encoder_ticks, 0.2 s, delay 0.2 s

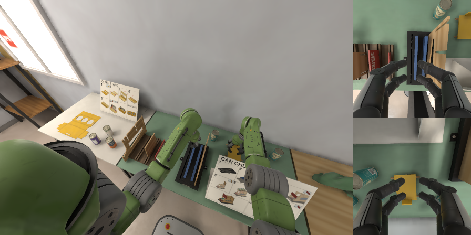R joints -3 30 35 21 147 105 60, 636 -166 128, 0 0 -100, -1 100 0, 29, tips 18 -22 147, 18 23 147, -18 22 147, -18 -22 146. L joints -13 -23 80 57 43 -128 148, 512 109 244, 20 0 -98, 0 -100 0, 21, tips 18 19 146, 18 -18 147, -18 -18 146, -18 19 147. Torso joints 831. Base. Camera 109 30 878, 64 26 -73, 37 -93 0
2010,2391,2451,2287,3718,3241,2727,29,18,-22,147,18,23,147,-18,22,147,-18,-22,146,1897,1784,2957,2698,2536,591,3735,21,18,19,146,18,-18,147,-18,-18,146,-18,19,147,831,0,0,2048

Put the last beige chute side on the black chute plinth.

2010,2392,2451,2287,3717,3241,2727,29,18,-22,147,18,23,147,-18,22,147,-18,-22,146,2069,1763,2984,2705,2589,560,3594,21,18,19,146,18,-19,147,-18,-19,146,-18,19,147,831,0,0,2048
